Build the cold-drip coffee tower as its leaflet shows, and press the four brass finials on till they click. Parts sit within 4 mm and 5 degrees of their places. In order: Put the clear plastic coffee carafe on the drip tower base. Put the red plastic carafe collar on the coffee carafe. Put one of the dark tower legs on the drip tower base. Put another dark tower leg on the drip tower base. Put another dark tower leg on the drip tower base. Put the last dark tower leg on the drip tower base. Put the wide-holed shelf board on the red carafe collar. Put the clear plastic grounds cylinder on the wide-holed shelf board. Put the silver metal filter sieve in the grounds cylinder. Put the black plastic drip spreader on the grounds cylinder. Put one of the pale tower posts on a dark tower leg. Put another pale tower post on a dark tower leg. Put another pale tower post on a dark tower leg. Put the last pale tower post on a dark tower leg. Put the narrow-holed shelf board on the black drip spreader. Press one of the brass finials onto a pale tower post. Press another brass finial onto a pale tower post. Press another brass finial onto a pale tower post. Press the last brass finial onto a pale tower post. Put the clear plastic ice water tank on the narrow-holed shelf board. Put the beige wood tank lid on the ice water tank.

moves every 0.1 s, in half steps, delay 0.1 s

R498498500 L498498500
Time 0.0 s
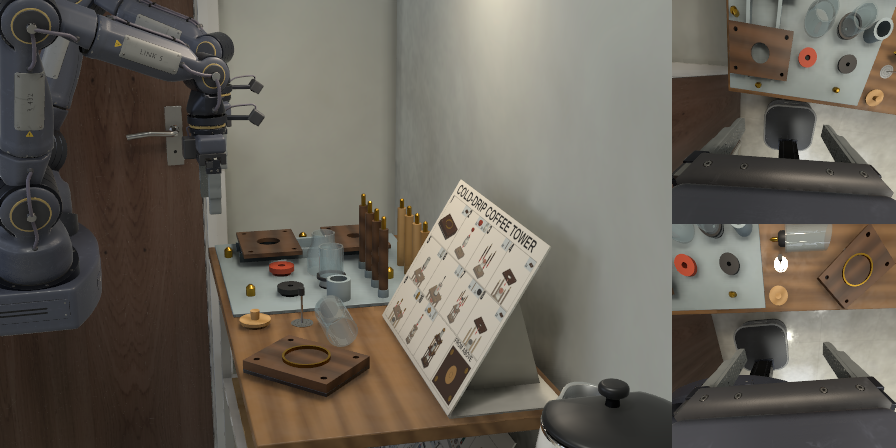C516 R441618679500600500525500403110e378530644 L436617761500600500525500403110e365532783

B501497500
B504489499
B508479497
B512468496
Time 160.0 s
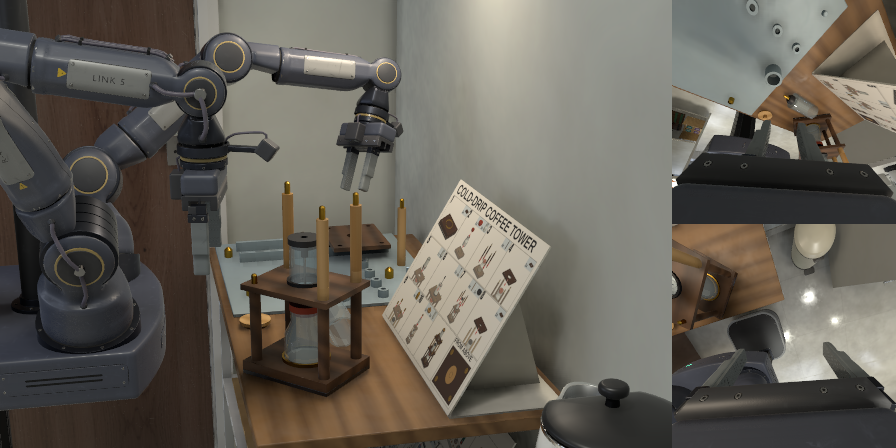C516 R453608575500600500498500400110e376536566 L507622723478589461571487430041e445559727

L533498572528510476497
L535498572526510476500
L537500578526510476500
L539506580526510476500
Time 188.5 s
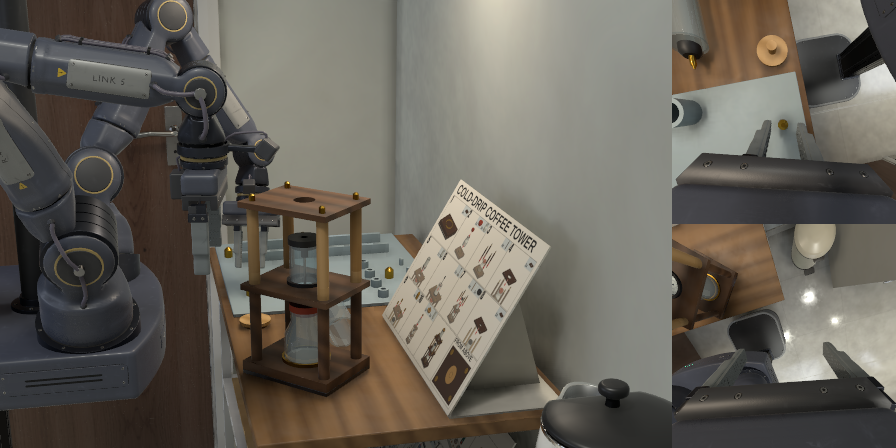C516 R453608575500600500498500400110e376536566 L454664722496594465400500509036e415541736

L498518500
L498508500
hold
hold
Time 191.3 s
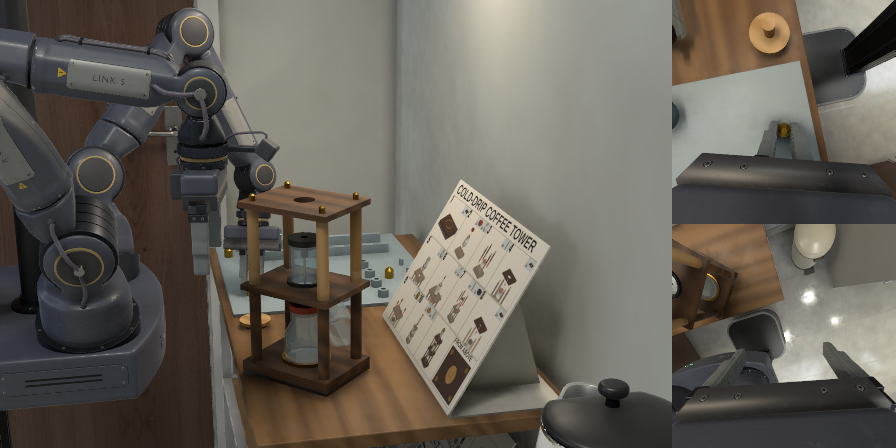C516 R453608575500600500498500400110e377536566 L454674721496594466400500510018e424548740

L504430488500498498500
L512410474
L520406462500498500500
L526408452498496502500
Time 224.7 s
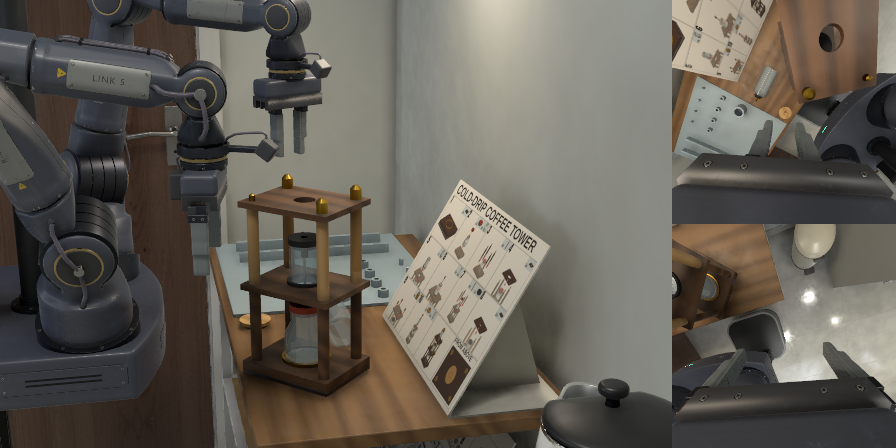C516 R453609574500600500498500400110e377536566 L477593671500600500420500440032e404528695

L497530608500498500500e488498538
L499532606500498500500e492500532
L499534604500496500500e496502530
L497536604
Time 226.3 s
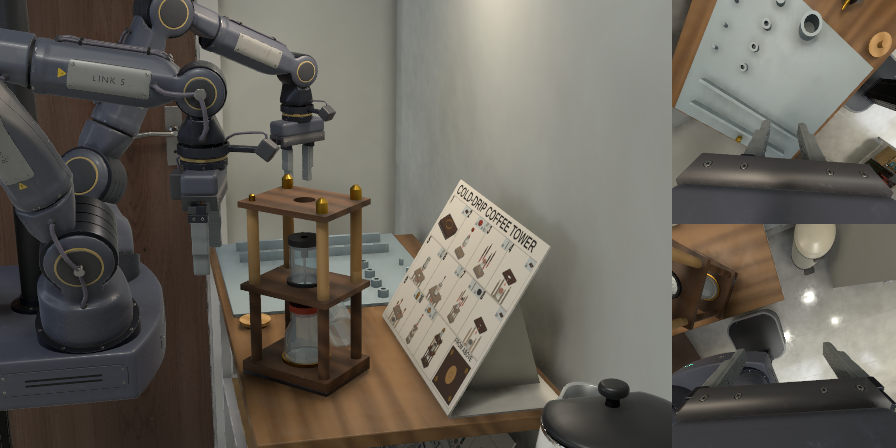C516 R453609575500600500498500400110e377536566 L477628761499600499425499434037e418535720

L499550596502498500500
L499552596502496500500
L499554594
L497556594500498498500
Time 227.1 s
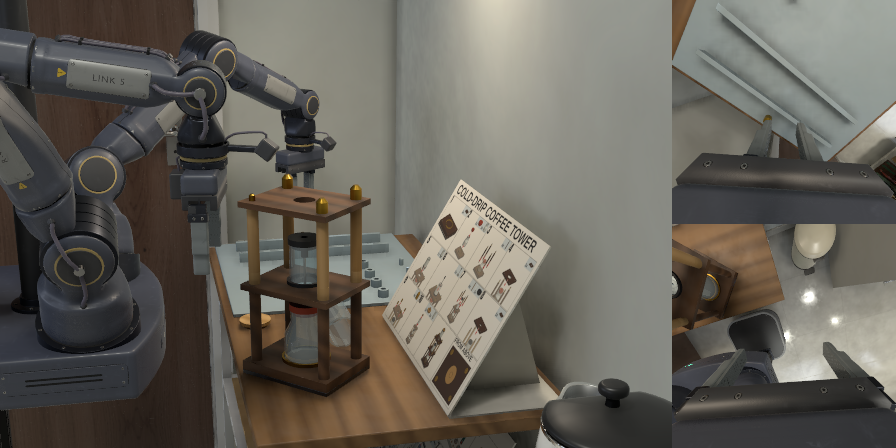C516 R453608575500600500498500400110e376536566 L477653802499600499428499431035e435560743

L502560552
L500552528e514550522
L500538510e512528508
L500524502e506514504
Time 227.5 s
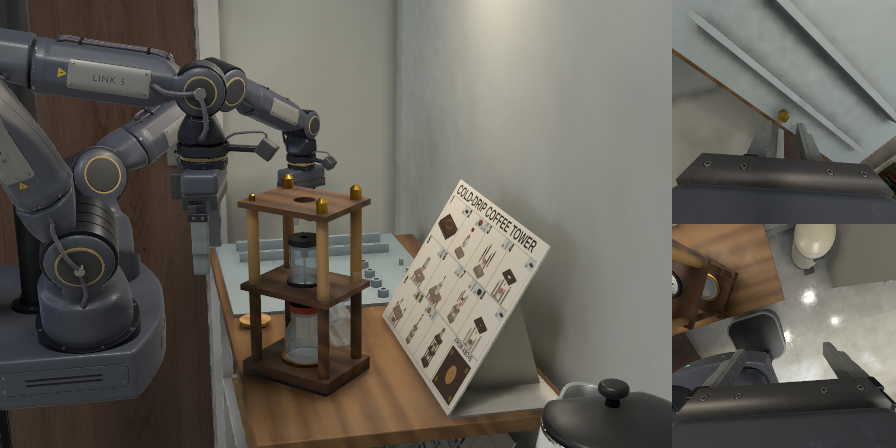C516 R453608575500600500498500400110e376536566 L477666812499600500429499430035e438574752

L500512498e502506502
Le502504500
hold
hold
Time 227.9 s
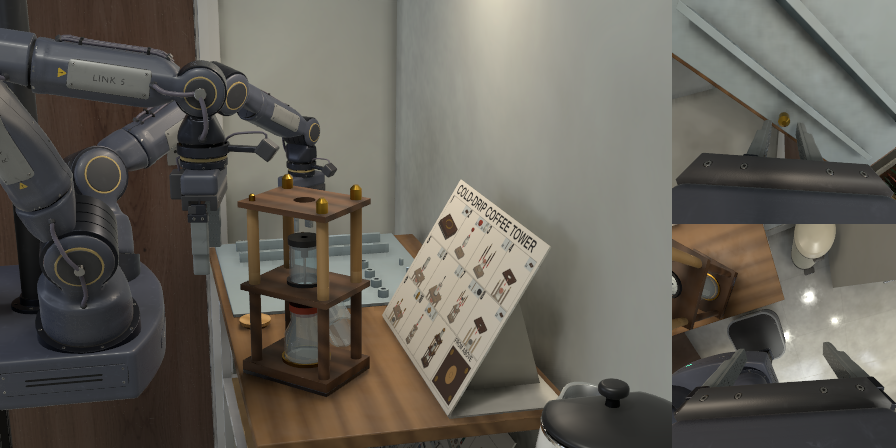C516 R453608575500600500498500400110e376536566 L477669812499600500429499430035e439576753

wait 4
L500498496
hold
hold
hold
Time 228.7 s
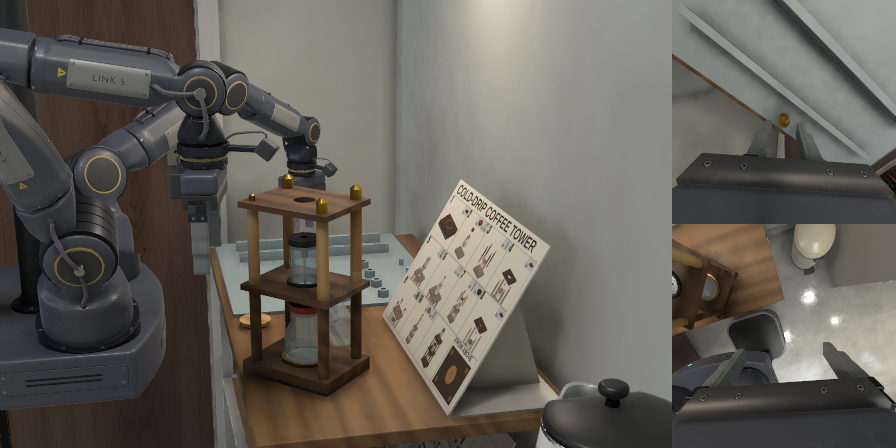C516 R453608575500600500498500400110e376536566 L477669811499600500429500430035e439576752

L500510498500500498500
L500524498
L500530498
L500524498
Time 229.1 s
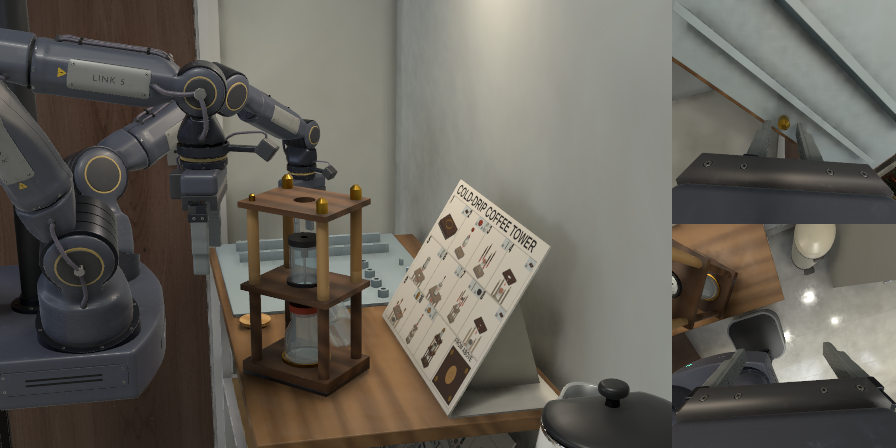C516 R453608575500600500498500400110e376536566 L478671811500600500429500430035e439577753

L500516498
L498510498
hold
hold
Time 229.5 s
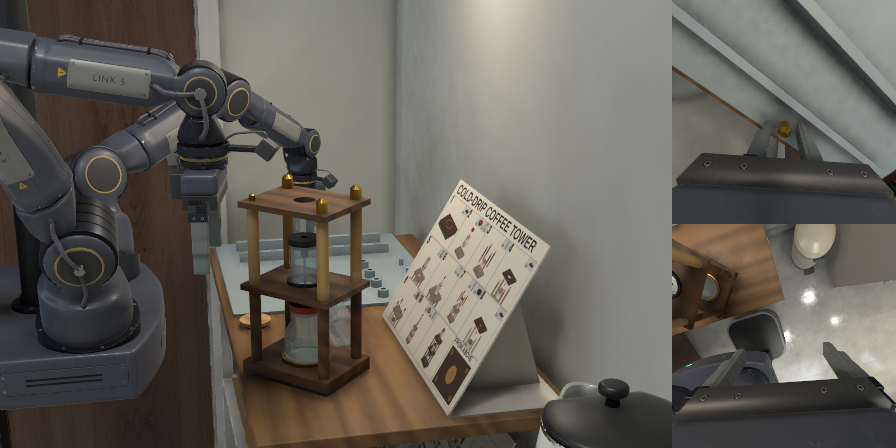C516 R453608575500600500498500400110e376536566 L478676811500600500429500430035e440580753

hold
L500498500500502500474
hold
hold
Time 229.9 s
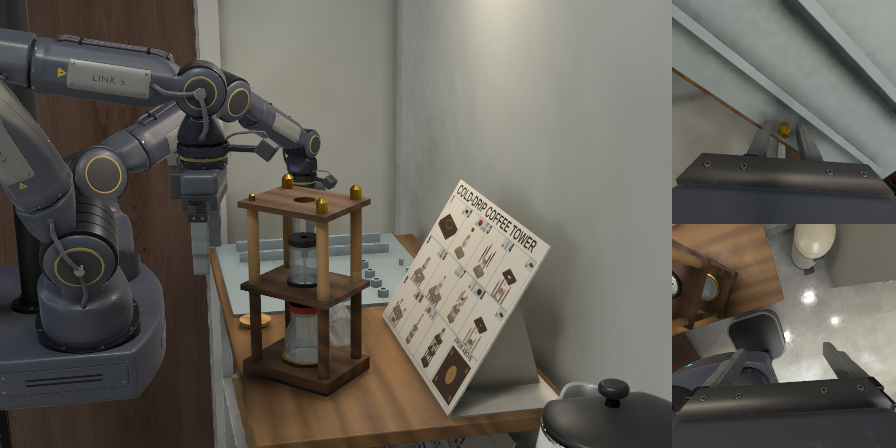C516 R453608575500600500498500400110e376536566 L478676811500600500428500430035e440580754

hold
hold
hold
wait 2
L498476498
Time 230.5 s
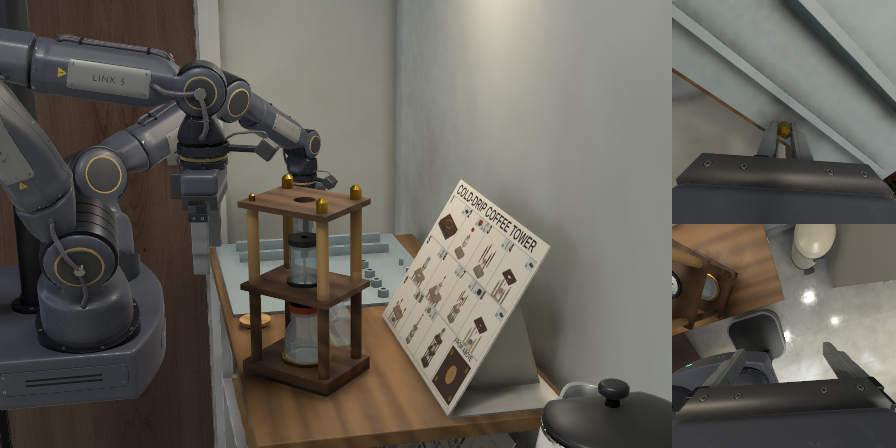C516 R453608575500600500498500400110e376536566 L478676811500600500428500430018e440580754

L498452494
L496430474
L492418454
L493412434500498500500e485414446
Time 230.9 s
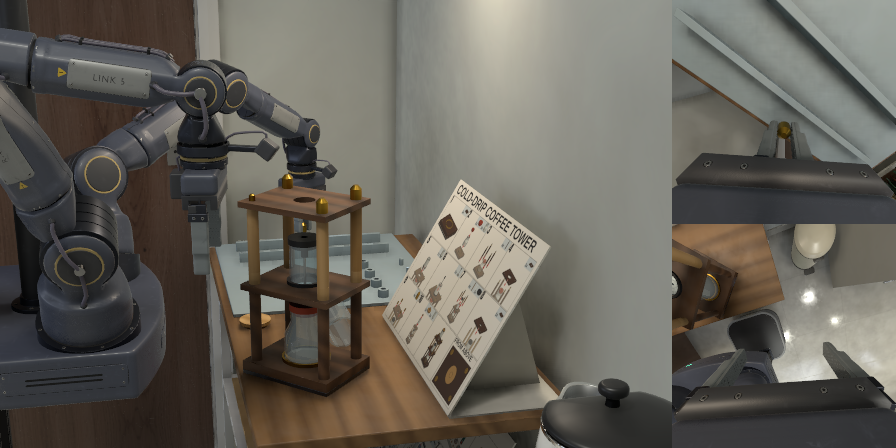C516 R453608575500600500498500400110e376536566 L478668809500600500428500430018e438573751

L491420422e481418440
L493426412e475420438
L491432408e467426440
L491436406e463432440
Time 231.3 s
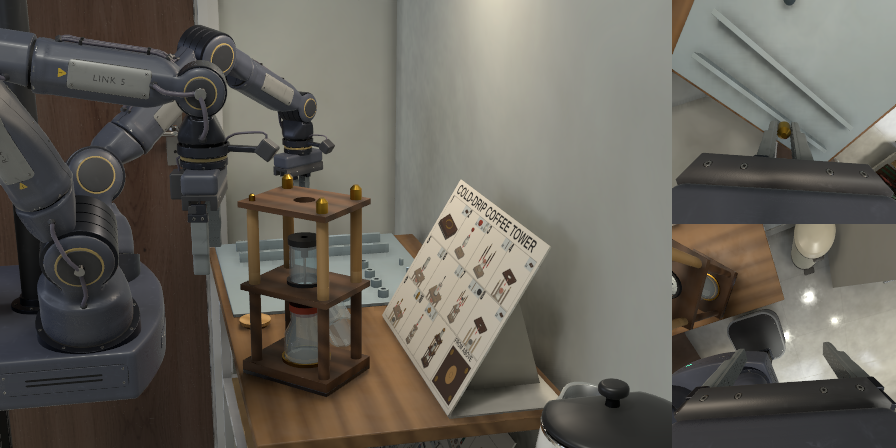C516 R453608575500600500498500400110e376536566 L476650793501600500429501430018e434555739

L489440406
L489442404
L489442400
L491446402
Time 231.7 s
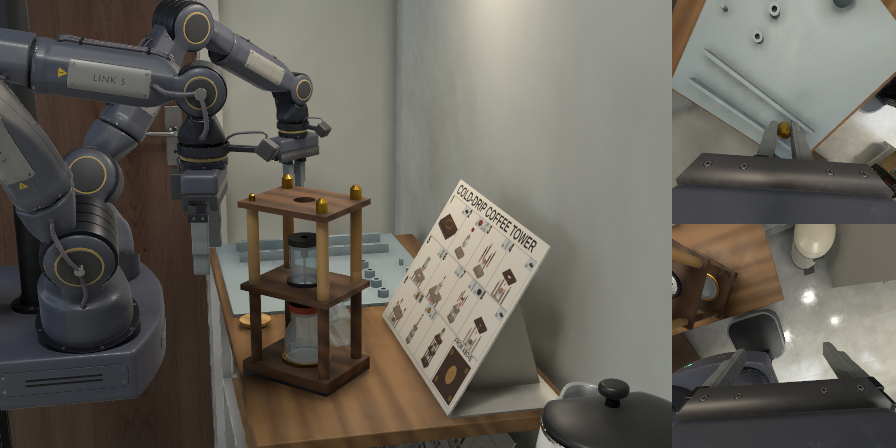C516 R453608575500600500498500400110e377536566 L475637773501600500429501430018e424541726

L491448402
L491450400
L489452398e446472467
L489454400498498500500
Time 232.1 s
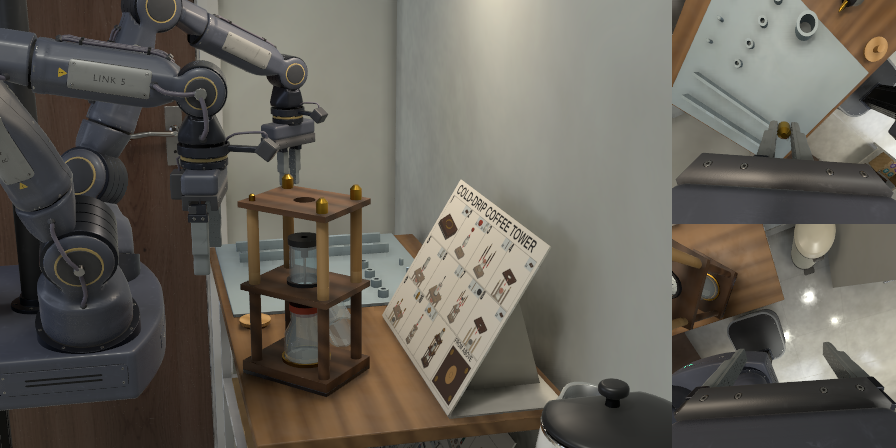C516 R453608575500600500498500400110e377536566 L473626751501600500429501430018e411532718

L491454400
L491456400
L489456398
L489456398
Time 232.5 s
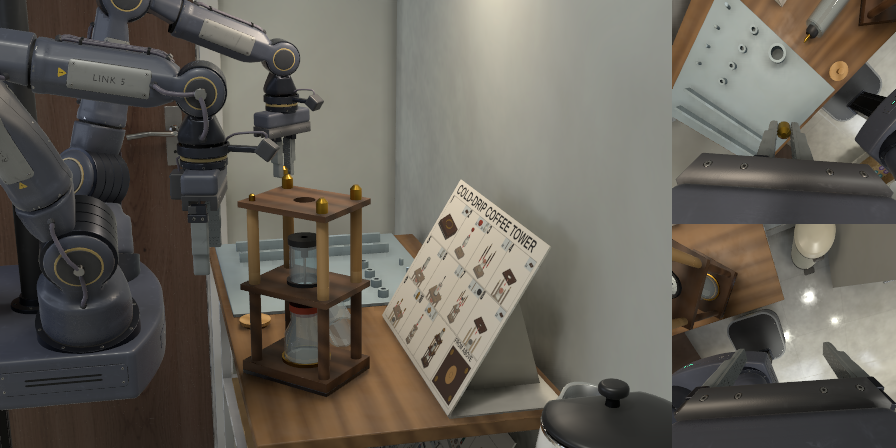C516 R453608575500600500498500400110e377536566 L471616729501600500430500429018e400528714

L489458398
L491460396500500502500
L491462398
L491462394500498500500e494496474
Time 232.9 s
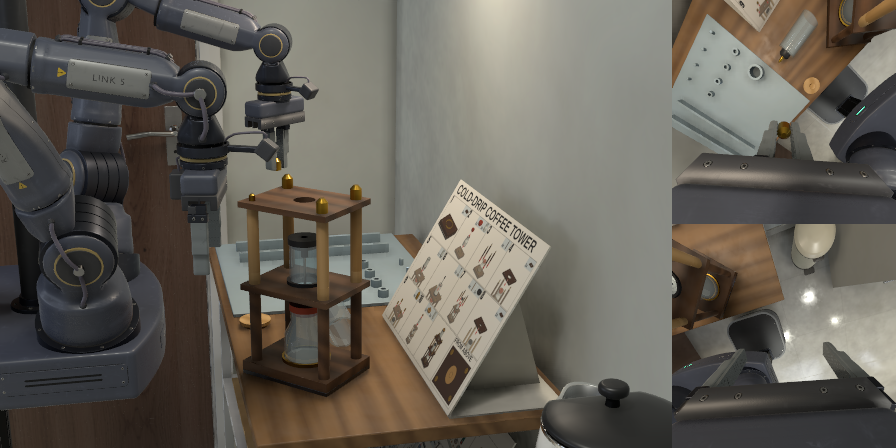C516 R453608575500600500498500400110e377536566 L469607707500600500430500429018e394527712

L489462396e498496468
L489464396
L489468396
L491470394
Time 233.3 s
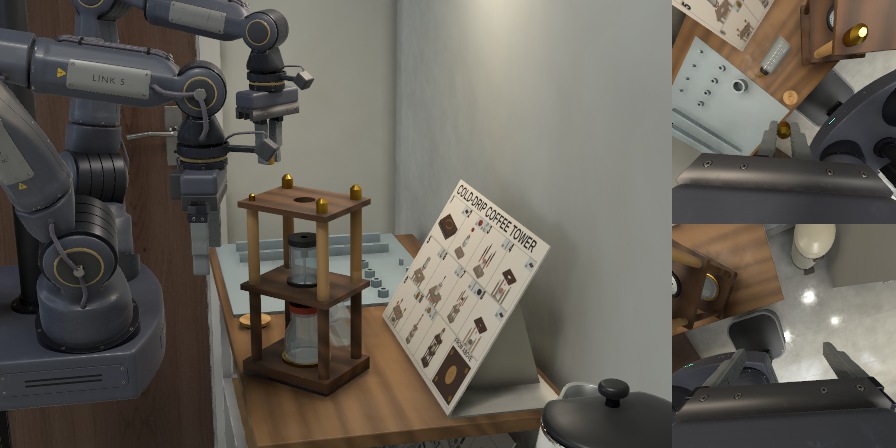C516 R453608574500600500498500400110e377536566 L467599684501600501430501428018e393526706

L491470394
L489472392
L489476396
L491482396e513506436
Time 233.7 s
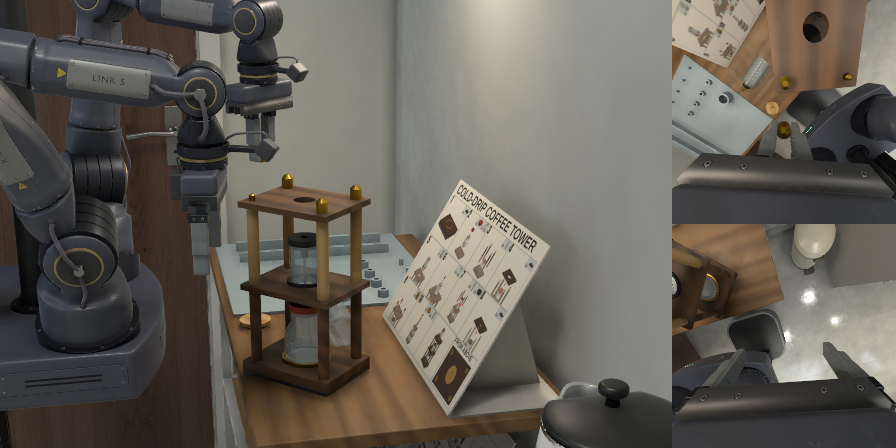C516 R453609574500600500498500400110e377536566 L466593661500600501430501428018e396526696

L491488398
L491500414
L493512434
L496524464498498500500
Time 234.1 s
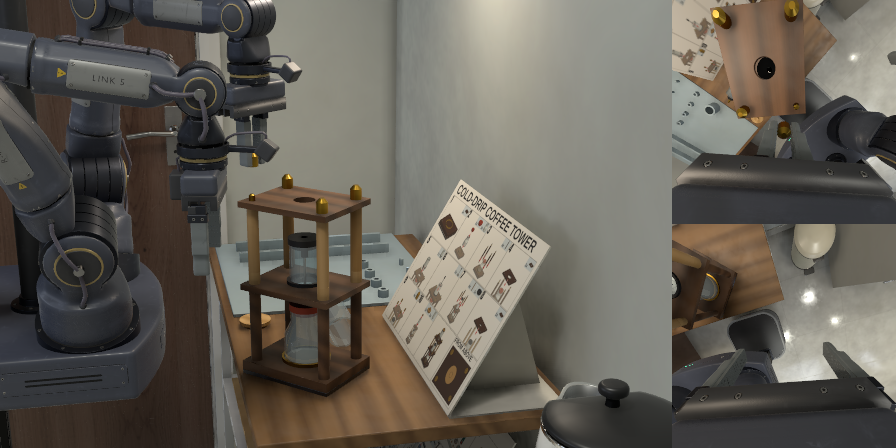C516 R453609574500600500498500400110e377536566 L464591639500600501430501428018e399528683

L496530486
L498524500
L498512502
L498506502
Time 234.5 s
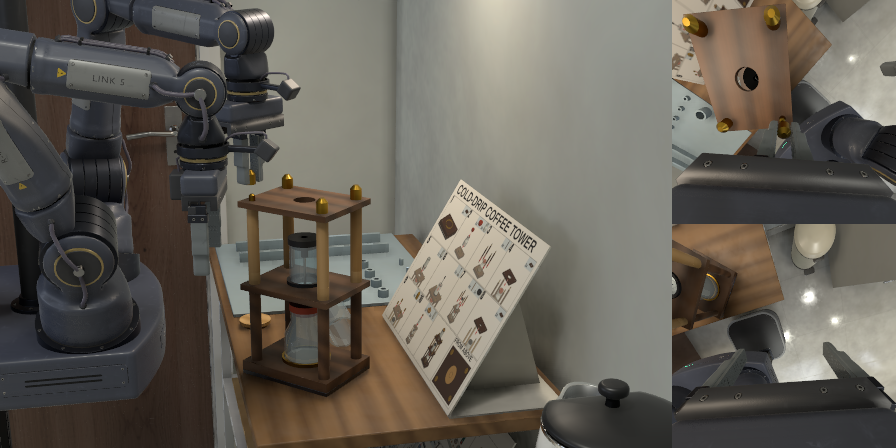C516 R453609574500600500498500400110e377536566 L463596634500600500431500428018e400529680

L498504502
hold
hold
hold
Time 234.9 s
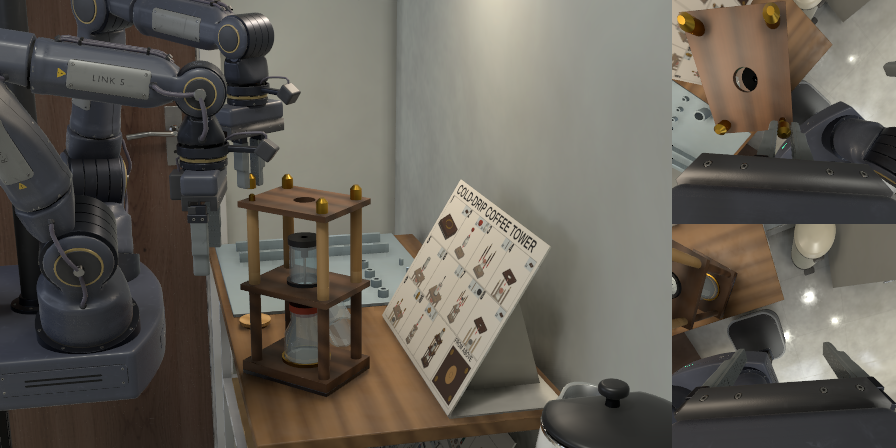C516 R453609574500600500498500400110e377536566 L463597634500600500431500428018e401529680

hold
hold
L498498506
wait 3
L500500502
L500504502
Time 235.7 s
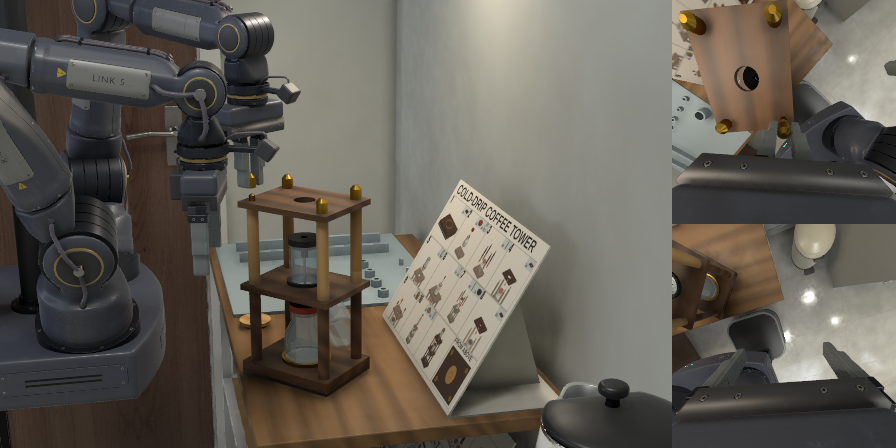C516 R453609574500600500498500400110e377536566 L463597634500600500431500428018e400529680

L502508502
L502508502
L500508502
L498508502
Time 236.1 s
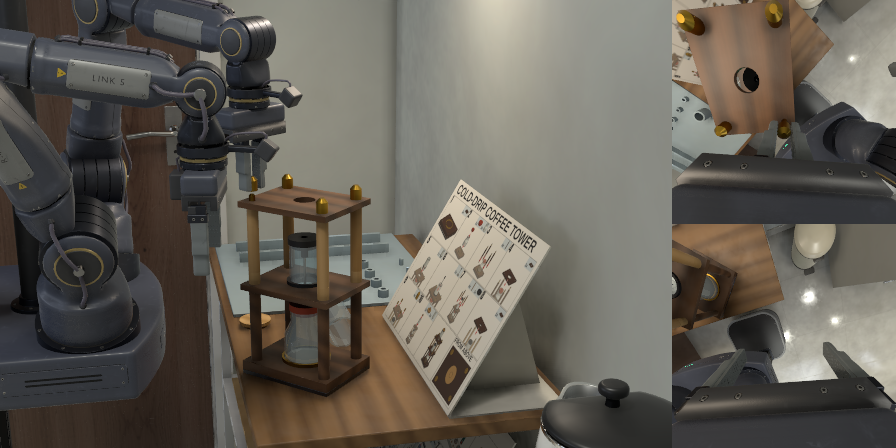C516 R453609574500600500498500400110e377536566 L464599634500600500431500428018e401529679

L498508504
L498508504
L498508502
L498508502
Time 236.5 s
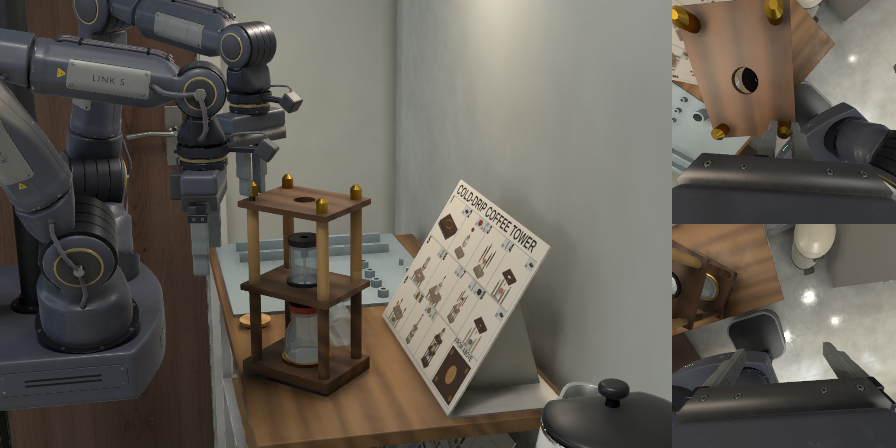C516 R453609574500600500498500400110e377536566 L464601634500600500431500428018e401529679

L498508502
L498508502
L498508502
hold
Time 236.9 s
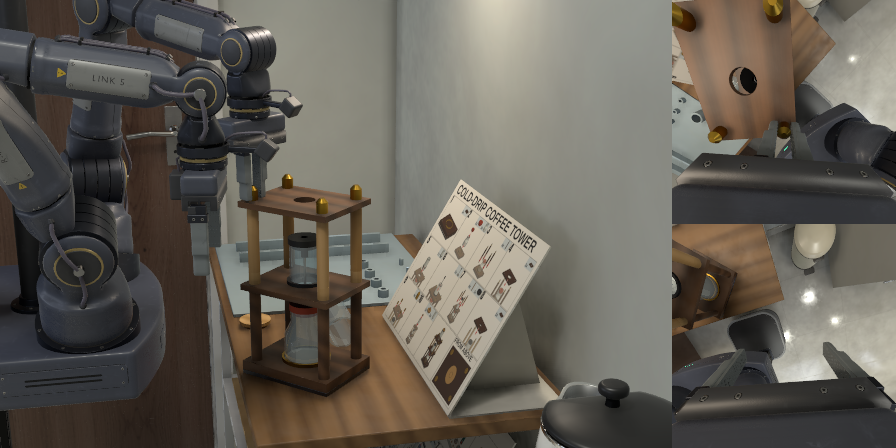C516 R453609574500600500498500400110e377536566 L464603634500600500431500428018e401529679

L498502504
hold
hold
L498498502500500500500
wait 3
L498500502500500500515
L498500502500500500513
hold
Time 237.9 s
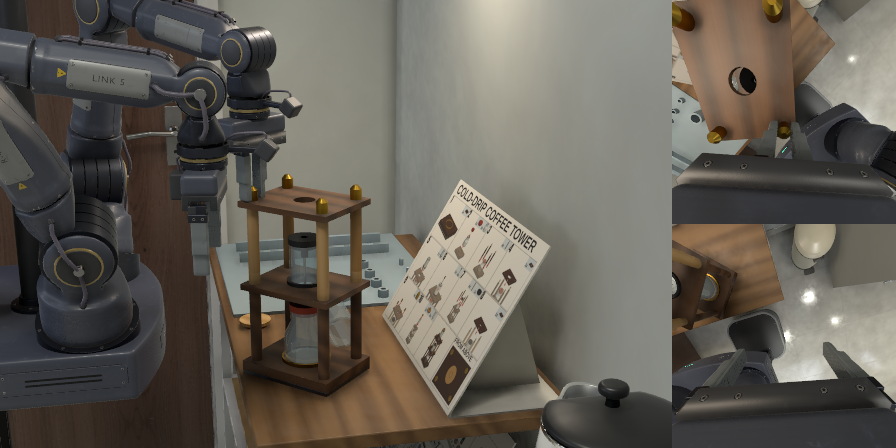C516 R453609574500600500498500400110e377536566 L464603634500600500431500428018e401529679

hold
L498498502
L498484502
L500468502500500500503
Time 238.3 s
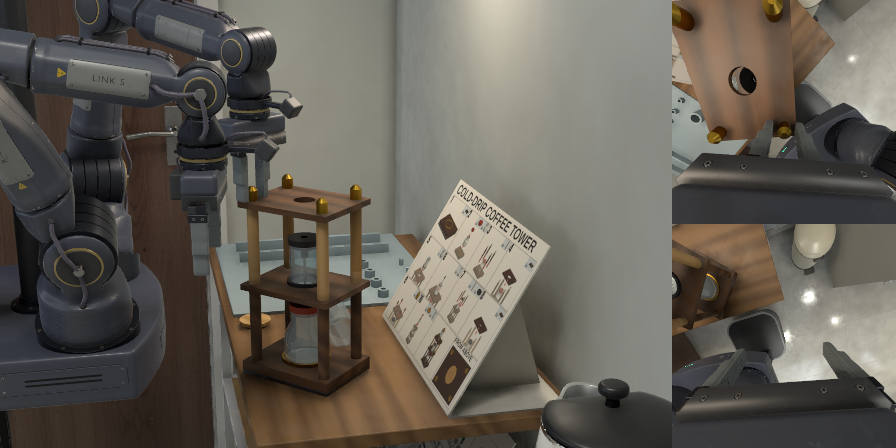C516 R453609574500600500498500400110e377536566 L464603634500600500431500428031e402529679

L502452504500502500500
L504442508500502500510
L522444518498504502500
L544456532498508504519
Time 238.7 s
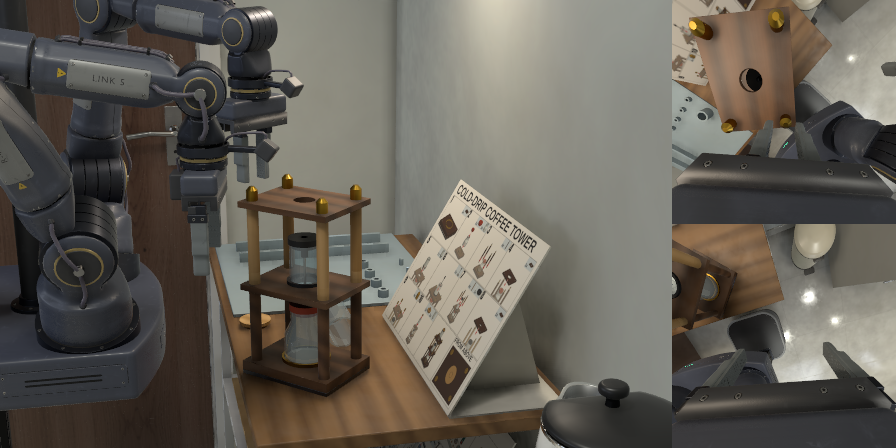C516 R453609574500600500498500400110e377536566 L465593635500600500430500428031e401529681

L564476547498510506500
L575494557496514508509
L577512561496516508500
L577524561496516508509
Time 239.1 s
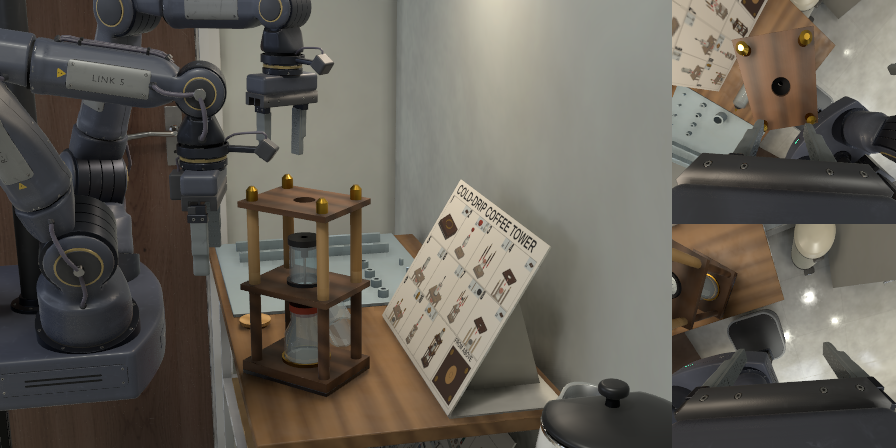C516 R453609574500600500498500400110e377536566 L478587644495600498425495434059e411531682

L573538559494516508500
L567548557494516508504e566534505
L563558557494518508500
L558566553494518508500
